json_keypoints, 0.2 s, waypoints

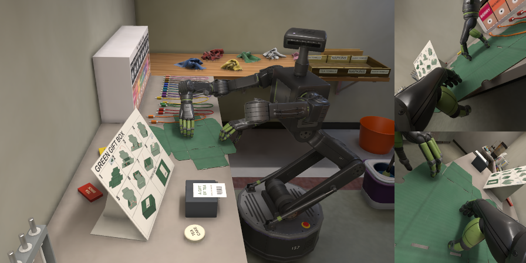R 553 -37 16, 1 1 -100, 10 99 1, 79, tips 15 -1 124, 21 95 125, 4 92 125, -12 94 122, -28 95 107. L 382 68 8, 44 4 -90, -89 -4 -44, 64, tips 15 -8 124, 21 -86 126, 4 -87 125, -12 -87 122, -28 -88 109. Base. Camera 802 1371 804, -17 -86 -49, -98 19 2
{"right": {"points": [551.9, -37.6, 136.4, 548.3, -86.1, 16.0, 558.4, 12.7, 16.8], "thumb": [14.8, -0.9, 124.0], "index": [21.0, 94.9, 125.0], "middle": [4.2, 92.1, 124.7], "ring": [-12.5, 94.4, 121.8], "little": [-27.5, 95.5, 106.7]}, "left": {"points": [328.4, 62.5, 115.1, 344.0, 65.7, -11.0, 419.0, 69.3, 26.2], "thumb": [15.0, -7.8, 124.3], "index": [21.0, -86.5, 125.8], "middle": [4.2, -86.6, 125.4], "ring": [-12.4, -87.2, 121.7], "little": [-27.5, -88.5, 109.4]}, "base": [0.0, 0.0, 0.000]}

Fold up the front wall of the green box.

{"right": {"points": [553.0, -37.4, 122.0, 547.2, -89.4, 2.3, 557.9, 13.1, 1.6], "thumb": [15.8, -0.1, 124.1], "index": [21.0, 94.4, 124.7], "middle": [3.2, 102.0, 126.6], "ring": [-12.4, 94.4, 121.7], "little": [-27.4, 95.5, 106.6]}, "left": {"points": [330.8, 62.6, 114.8, 346.3, 65.8, -11.3, 421.3, 69.4, 25.9], "thumb": [15.2, -7.5, 124.3], "index": [20.9, -86.7, 125.8], "ring": [-12.5, -87.6, 121.6], "little": [-27.1, -89.3, 108.9]}}
